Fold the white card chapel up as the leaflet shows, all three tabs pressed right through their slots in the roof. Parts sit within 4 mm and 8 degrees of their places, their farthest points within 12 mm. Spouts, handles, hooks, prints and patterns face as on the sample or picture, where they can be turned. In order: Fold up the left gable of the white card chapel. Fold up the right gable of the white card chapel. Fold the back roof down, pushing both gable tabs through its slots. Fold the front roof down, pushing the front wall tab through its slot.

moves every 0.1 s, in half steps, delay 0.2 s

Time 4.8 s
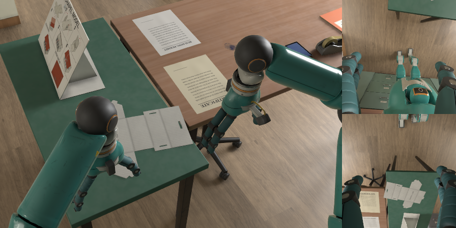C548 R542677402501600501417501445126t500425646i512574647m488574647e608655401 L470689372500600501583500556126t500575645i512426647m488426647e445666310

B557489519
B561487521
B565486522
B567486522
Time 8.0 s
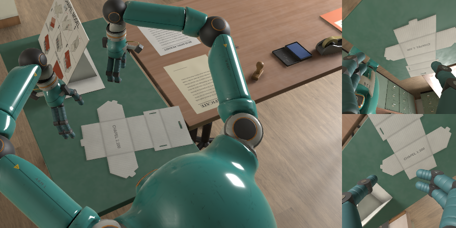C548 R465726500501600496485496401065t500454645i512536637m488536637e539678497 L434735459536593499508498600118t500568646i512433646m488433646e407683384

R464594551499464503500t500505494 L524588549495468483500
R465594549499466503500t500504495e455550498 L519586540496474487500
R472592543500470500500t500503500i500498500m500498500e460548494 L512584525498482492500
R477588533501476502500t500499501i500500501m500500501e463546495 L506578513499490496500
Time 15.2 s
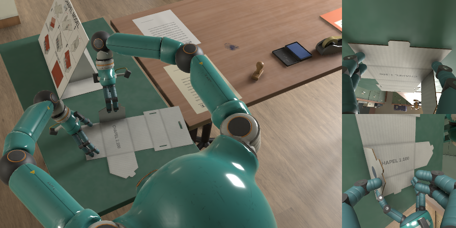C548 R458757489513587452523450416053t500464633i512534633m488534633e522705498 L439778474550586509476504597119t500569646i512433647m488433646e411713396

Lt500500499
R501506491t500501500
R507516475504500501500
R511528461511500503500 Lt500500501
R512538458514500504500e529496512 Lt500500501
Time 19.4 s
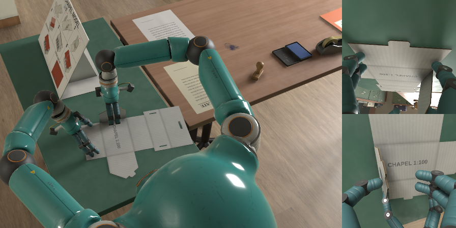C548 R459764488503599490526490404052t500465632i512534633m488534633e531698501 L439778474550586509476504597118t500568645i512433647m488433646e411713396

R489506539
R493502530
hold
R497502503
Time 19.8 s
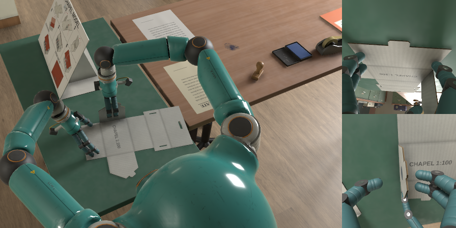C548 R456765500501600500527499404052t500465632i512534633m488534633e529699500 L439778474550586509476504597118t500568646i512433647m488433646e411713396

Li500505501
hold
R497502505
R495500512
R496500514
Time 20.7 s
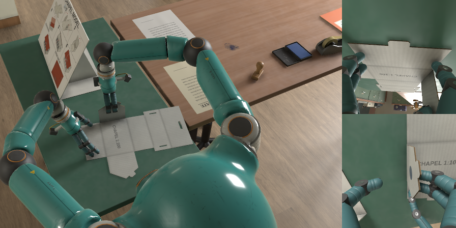C548 R455765503500600500527499404052t500465632i512534633m488534633e528700500 L439778474550586509475504597118t500568646i512433646m488433646e411713396

hold
hold
R504490486e506484500
R508476472
R509448463
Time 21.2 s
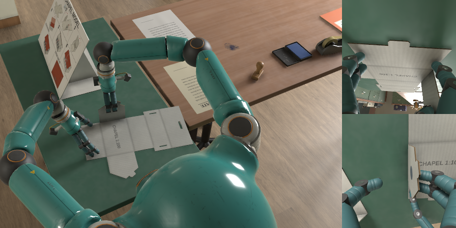C548 R455765503501600500527499404052t500465632i512534633m488534633e528700500 L439778474550586509475504597118t500568646i512433646m488433646e411713396

R513430456
R519442429 Lt500497500
R526472399e511468496
R531502381
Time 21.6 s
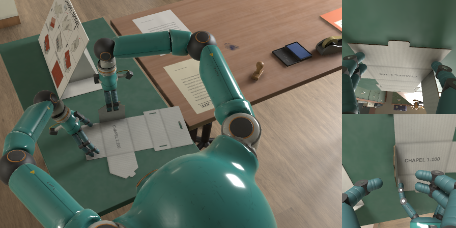C548 R457753494500600500527500404052t500465632i512534633m488534633e531693500 L439778474550586509475504597118t500568646i512432647m488433646e411713396

R533520374 Lt500497501i500507502
R531530374
R533534380500500500500
R533546393e465506488
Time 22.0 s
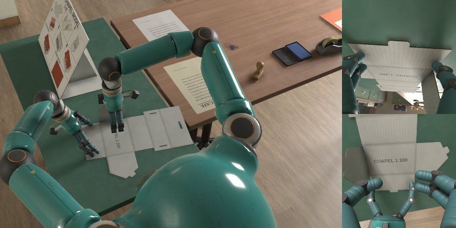C548 R464754469500600501527501404052t500465632i512534633m488534633e532689499 L439778474550586509476504597119t500568645i512433647m488433646e411713396

R532560410503500501500
R527570433504500501500
R524576450506500500500 Lt500497502
R517562467504500501500
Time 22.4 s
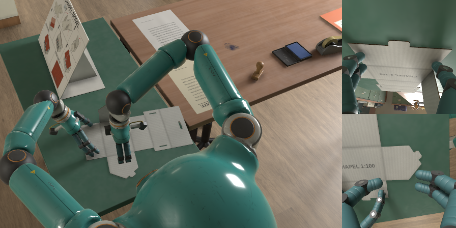C548 R471765447499600503527503404052t500465632i512534633m488534633e525691497 L439778474550586509476504597119t500568645i512433647m488433646e411713396

R512544479503500501500
R508524491 Lt500496501
Li500507502
R499502503500500500500
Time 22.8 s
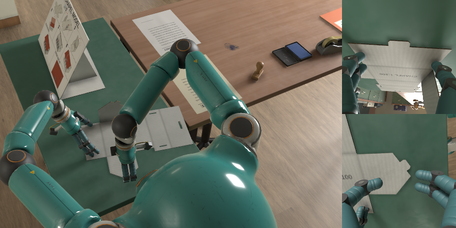C548 R475777440499600507527507404052t500465632i512534633m488534633e518698495 L439778474550586510475503597118t500568646i512433647m488433646e411713396

hold
R499502503
R499512504
R499522509
R499526509 Li500508501
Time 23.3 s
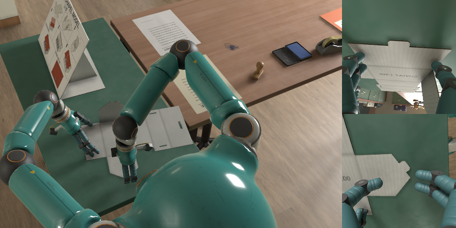C548 R475778441499600507527507404052t500465632i512534633m488534633e517699495 L439778474550586509475504597118t500568646i512433647m488433646e411713396

R499524504
R499514503
Li500508502
R499504503502502499500
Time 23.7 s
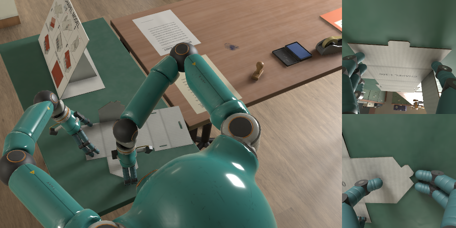C548 R475782442499600507527507404052t500465632i512534633m488534633e518702496 L439778474550586510475503597118t500568646i512433646m488433646e411713396

Lt500496500
hold
Li500509503
R497504505i500501501 Lt500496501
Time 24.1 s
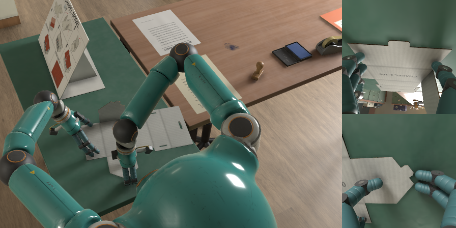C548 R475782442499600507526507404052t500465632i512534633m488534633e517702495 L439778474550586510475503597119t500568645i512433646m488433646e411713396

R497504509m500501501
R497504511 Lt500496502i500509503
R497504509
R498504507m500500501
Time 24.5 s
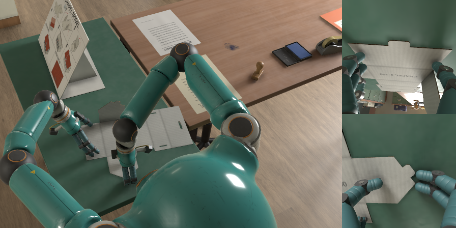C548 R475782442499600507526507404053t500465632i512535633m488535633e518702496 L439778474550586509476504597119t500569645i512433646m488433646e411713396

R499502504i500499501m500499501 Lt500495502
R499498504507500502500
R499492504512500505500i500499501m500499501e486482490
R499484503516500505500
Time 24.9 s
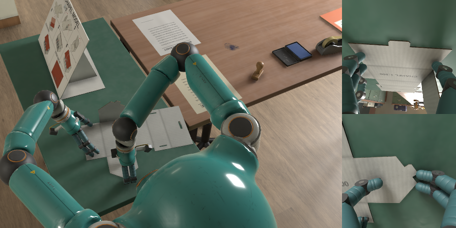C548 R475782443499600507526507404053t500465632i512535633m488535633e518702496 L439778474550586509476504597118t500569646i512433647m488433646e411713396

R499478503518500505500m500498500
R499472504516500503500m500497499
R496468508514500504500i500498499m500496499
R495462512516500503500i500497499 Lt500495501
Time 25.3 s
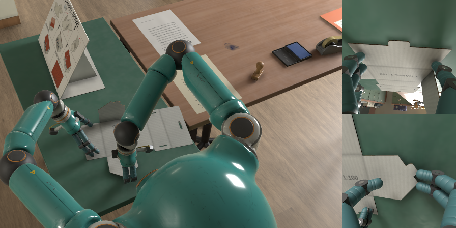C548 R475778444495598519526520405054t500465632i512535634m488536634e515697493 L439778474550586509475504597118t500568646i512433647m488433646e411713396

R495458516518500505500m500495499
R493454525518500505500i500496499m500494499
R489454533518502505500
R488456542520502504500i500495498m500492498 Li500508502
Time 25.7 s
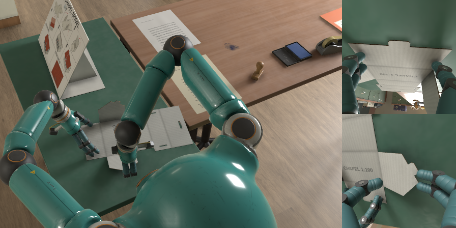C548 R474769445492595530525531408055t500465632i512536634m488537634e512691491 L439778474550586509475504597118t500569646i512433647m488433646e411713396

R486462547520502504500i500494498m500492499
R485470553518502505500i500495499
R485478557516500505500m500495501
R483488560513500502500m500498502 Lt500494501
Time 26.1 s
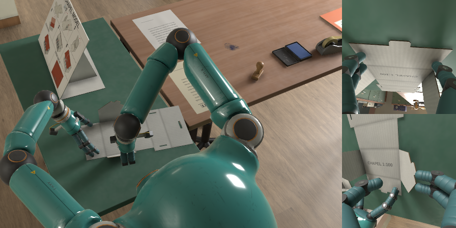C548 R472759452489590542524543413050t500465632i512532632m488533631e514683489 L439778474550586509475504597118t500569645i512434647m488433646e411713396

R483498560509502501500i500503502m500501503 Li500507501
R485508557i500505503m500503504e523502514
R487514550502500499500i500505502m500507506
R493514530m500511506
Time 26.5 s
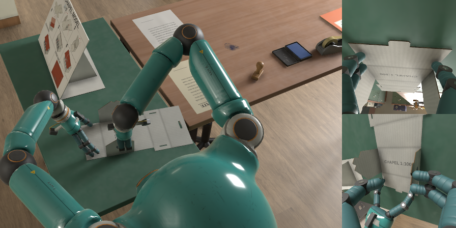C548 R469755464487587548522550416045t500465632i512530632m488524629e519681491 L439778474550586509475504597118t500568645i512433647m488433646e411713396

Ri500502500m500508503
R499500503m500506501
Rm500504500
Rm500501499 Lt500496502i500509503
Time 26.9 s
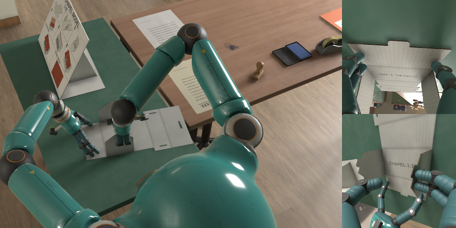C548 R468757469487587548523550416052t500465632i512534633m488535636e522682493 L439778474550586510475503597118t500567645i512432646m488433646e411713395

R499502503m500498498
R495510516497500499500
R491522537493500498500
R489536545489500497500m500499499
R489546545484500497500 Lt500496501
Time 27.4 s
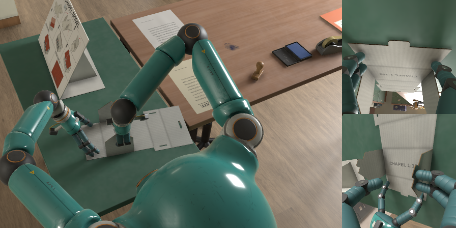C548 R467758470488587548523550416053t500465632i512534633m488535634e523682493 L439778474550586510475504597118t500568646i512433647m488433646e411713396

R491552537484500497500
R493556530486500496500
R494552521491500497500
R497544516493500498500
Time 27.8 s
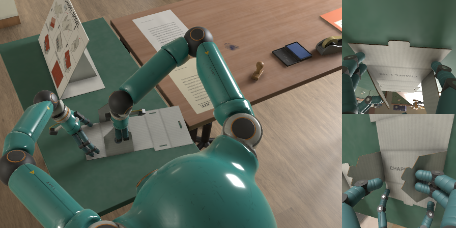C548 R465768479490592538524539411052t500465632i512534633m488534633e528691498 L439778474550586510475503597118t500568646i512433647m488433646e411713396

R497534509
R497526505 Lt500497500
R498514501
hold
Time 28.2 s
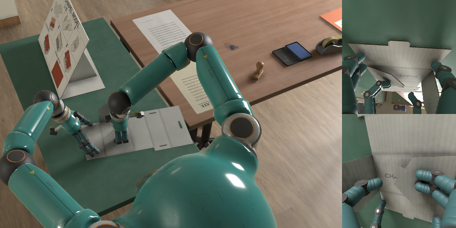C548 R465776482492594534524535409052t500465632i512534633m488534633e528695499 L439778474550586510475504597118t500568646i512433647m488433646e411713396

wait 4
Rm500501501
Ri500501501 Lt500497502
hold
R499504503 Li500508502
hold
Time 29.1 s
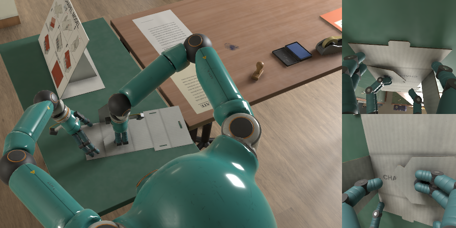C548 R464777482491594534524535409052t500465632i512533633m488534633e528696499 L439778474550586509475504597118t500568645i512433647m488433646e411713396

hold
Ri500502501
hold
Li500508501
R499504503500500500500 Lt500497500
Rm500502501
R499502503
R500492500498500501500 Li500508502
R499480498497500499500i500502500e506480498
R500466494491500499500i500501500m500500499
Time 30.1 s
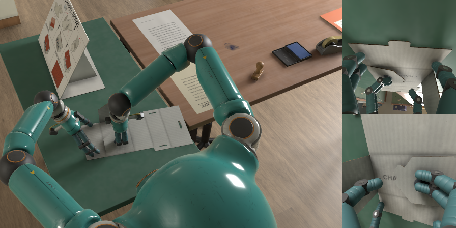C548 R464777482491594533525534409052t500465632i512534633m488534633e528696499 L439778474550586510475504597118t500568645i512433646m488433646e411713396

R501456489486500496500i500499499 Li500508503
R505454477479500494500 Lt500496501
R509456462475500493500
R513470448472500492500
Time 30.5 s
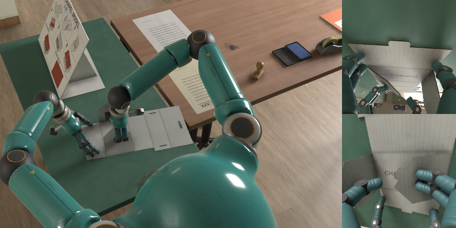C548 R465771480493596527525528407053t500465632i512535634m488535633e530691499 L439778474550586510475504597118t500568645i512433646m488433646e411713396

R514488439472500492500
R506502439477500493500
R494510447484500495500
R492510456491500497500e474500491 Lt500497502
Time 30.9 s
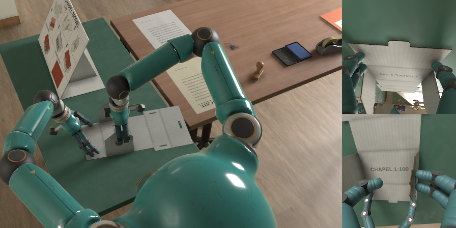C548 R468764469498600509526509404052t500465632i512534633m488534633e532690499 L439778474550586509475504597118t500568645i512433647m488433646e411713396

R500506462e484498495
R503500478e493500498
R501500491e497498499
hold
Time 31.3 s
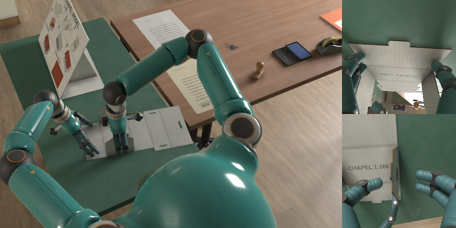C548 R468766458501600501526501404052t500465632i512534633m488534633e528690498 L439778474550586509475504597118t500568646i512433647m488433646e411713396

hold
R501502491
R505500482 Lt500497500
R505500484
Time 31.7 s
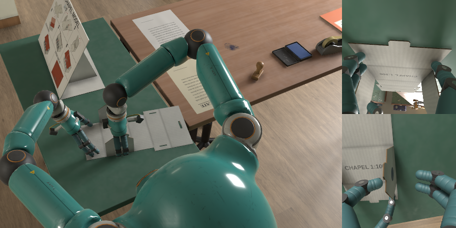C548 R468765457501600501526501404052t500465632i512534633m488534633e527690498 L439778474550586510475504597118t500568646i512433647m488433646e411713396

R503500491
hold
hold
Li500507502
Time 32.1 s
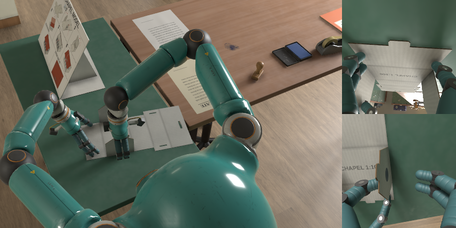C548 R469765454501600501526501404052t500465632i512534633m488534633e526690497 L439778474550586509475504597118t500568645i512433647m488433646e411713396

hold
R499500503 L499514498t500494501i500507501m500505501
R494492514 L499504498t500487500i500512500m500513500
R490480528 L500492500
R489454537 L500480500i500512500m500511500
R496434541500504500500 L503474501t500495500i500511500m500505500
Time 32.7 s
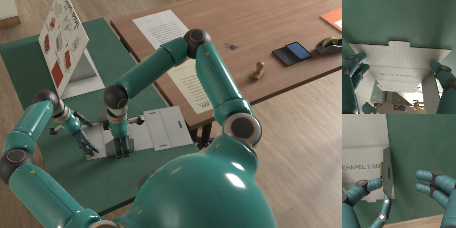C548 R468764456501600501526501404052t500465632i512534633m488534633e527690497 L439778474550586509475504597104t500562645i512439647m488441647e411713396

R529436550500526500500 L504482499501500496500t500496500i500504500m500505500
R565456559500552500500e590468513 L504494501499502490500t500495500i500505500m500505500
R592480565500572500500 L505502503500502487500t500500501i500501500m500501500
R607500565500582500500 L508502504500502487500t500494501i500510500m500509500
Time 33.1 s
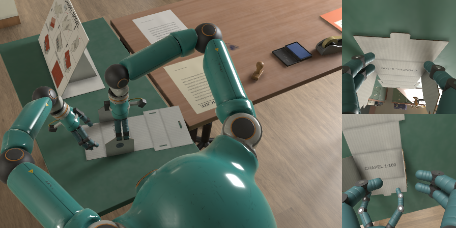C548 R471752465501600501513501401052t500465632i512534633m488534633e534685499 L440774474552585509476505597087t500553645i512450647m488449647e411710395

R612510563500586500500 L507502502500502487500t500499500i500502500m500502500
R611514559498586501500 L507502502500502487500t500496499
R606526554495582504500 L507502502500502487500t500493499i500504500m500505500
R596540545492576509500 L508502504501502489500t500499500i500499500m500499500
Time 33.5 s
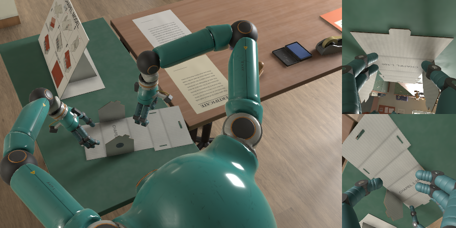C548 R494751479500600501455500411052t500465632i512534633m488534633e561683501 L441774475559580508478507597078t500550646i512455647m488454647e412714396

R584558532488566516500 L514504504500502494500
R569570520488556521500 L523504505i500497500
R558576511486546523500 L528504508
R547572504486538523500 L530504509
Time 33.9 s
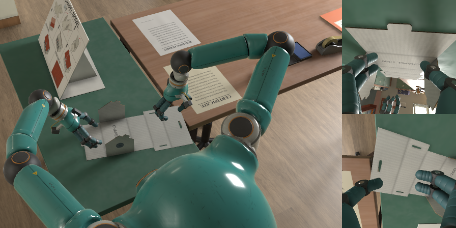C548 R513761487489599496416489447052t500465632i512534633m488534633e589687494 L444774475564576507480508598076t500548646i512454647m488454647e413717398

R534554502492528520500 L530504507
R523538501494520513500 L525504507
R513520500498510507500 L514502504
hold
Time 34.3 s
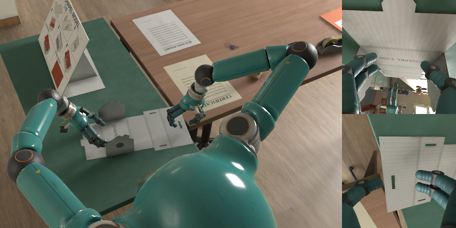C548 R522774488473596493408472472052t500465632i512534633m488534633e605689485 L450775477564576507480508598078t500548646i512454647m488453647e415717399

R500500500500500500500
hold
hold
hold
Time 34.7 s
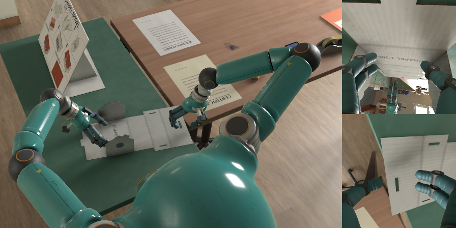C548 R523776488471595492408470475052t500465632i512534633m488534633e607688483 L451775477564576507480508598078t500548646i512454647m488453647e415717400

hold
hold
R499500498
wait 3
L500512500
L500522500
L500526500
L500524500
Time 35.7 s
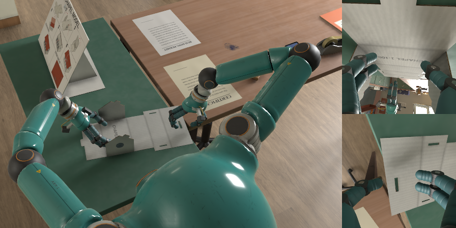C548 R522776487471595492408470475052t500465632i512534633m488534633e606688483 L451776477564576507480508598078t500548646i512454647m488453647e415718400

L499518498
hold
Lt500501500
hold
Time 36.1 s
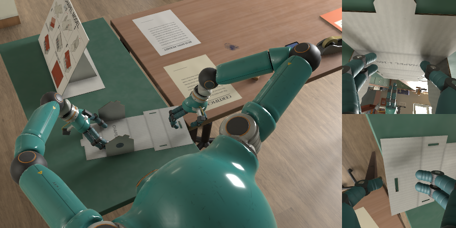C548 R523776487471595493408470475052t500465632i512534633m488534633e606688483 L451778478565576508479507598077t500547646i512453646m488453647e416719400

R501500502
R501508502497500505500 Lt500502500
R500518500495500512500
R497522499495500510500
R493520498497500505500
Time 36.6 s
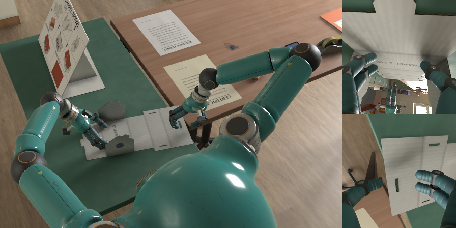C548 R523777487469595492409468475052t500465632i512534633m488534633e607688483 L451778478565576508479507598077t500547645i512453646m488453647e416720400

R489512499499500503500 Lt500502500
R487504500
R489500499
R491498499499500504500
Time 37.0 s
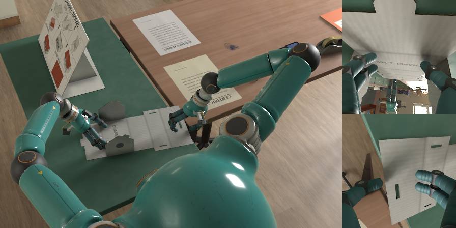C548 R521780486465593489410463476052t500465632i512534633m488534633e606689484 L451778478565576508479507598077t500547645i512453646m488453647e416720400

R498488501495498518500
R505478503491500532500 L499518498498500501500t500503500
R506474504491500530500t500502500e542496459
R501476504494500521500 Li500501501
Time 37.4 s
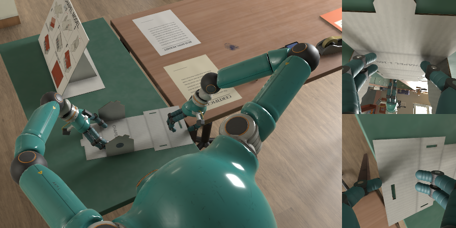C548 R520779486457589487414455476054t500463632i512534633m488534633e610688481 L451778478565576508480507598077t500547645i512453646m488453647e416720400

R494474502
R492470501
R487458498500500500500
R484452497
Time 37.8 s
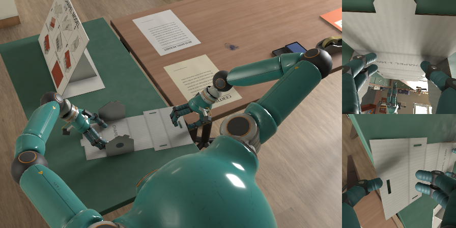C548 R520774486445582484421443478052t500465632i512534633m488534633e613688477 L451778478565576508480508598077t500548645i512453646m488453647e416720400

R489468497 Lt500503501
hold
hold
hold
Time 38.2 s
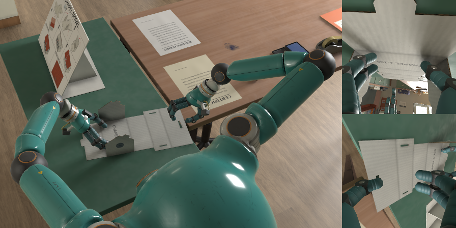C548 R518765485445582484421443478052t500465632i512534633m488534633e615688475 L451778478565576508480508598077t500548645i512453647m488453647e416720400

R499500503 Lt500504500
R492492501
R462448491
R431406482499500498500
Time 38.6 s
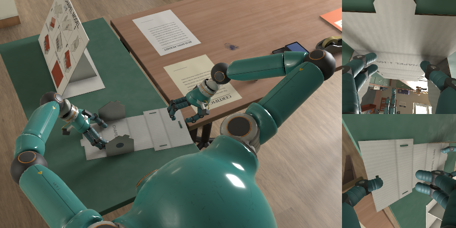C548 R517764485445582484421443478052t500465632i512534633m488534633e615688475 L451778478565576508479507598077t500548646i512453647m488453647e416720400

R422402479501500496500
R422420479501500496500 Lt500504500
R420434479499500496500
R415440477499500496500
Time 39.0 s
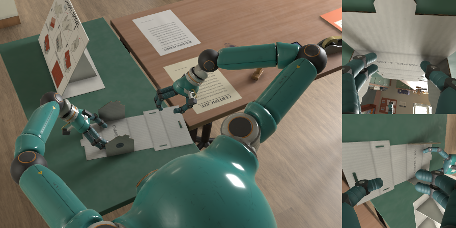C548 R503746481448584485419446478052t500465632i512534633m488534633e606686483 L451778478565576508480507598077t500548646i512453647m488453647e416720400

R410452476500500494500 Lt500505500
R406464475502500493500e389476548
R402476475503500491500
R399484474505500488500
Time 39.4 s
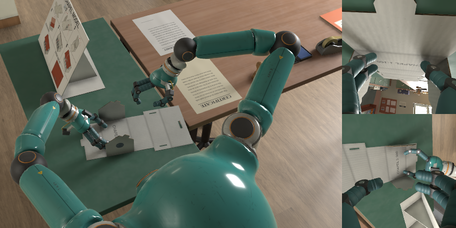C548 R487736477451586485417449478052t500465632i512534633m488534633e592685492 L451778478565576508480507598077t500548646i512453647m488453647e416720400

R399500472502500487500
R404510474503500489500
R410518476503500491500e382490498 Li500500501
R422520479503500491500e401490492 Lt500505499
